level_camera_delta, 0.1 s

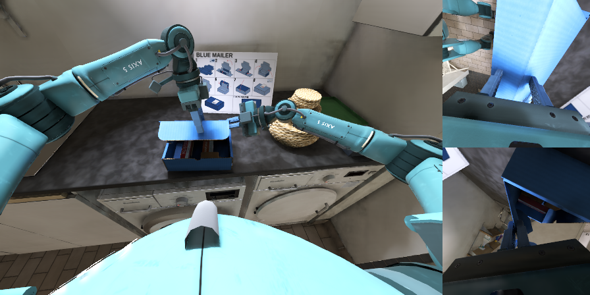R 10 341 429, -88 42 21, 11 62 -78, 6. L -65 287 372, 16 98 -12, -6 13 99, 57. Base. Head -5 47. Camera 480, 0 73 68, 100 0 0

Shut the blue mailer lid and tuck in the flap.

R499497498499499501497 L499512509506500499488 B500500500
